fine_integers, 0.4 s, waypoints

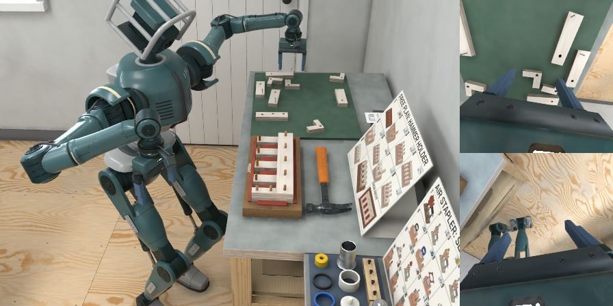R 344 -338 1043, 0 0 -100, 0 -100 0, 110. L 206 633 993, 0 0 -100, -90 -44 0, 83. Base. Camera 1162 -1087 1899, -50 66 -56, 81 59 -3
34366,-33813,104251,-31411,3,1,11000,20636,63301,99318,26619,-16622,-24,8319,0,0,0

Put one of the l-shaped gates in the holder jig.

34367,-33836,104211,-31414,3,6,11000,19186,67120,94768,27322,-15526,-32,8319,0,0,0
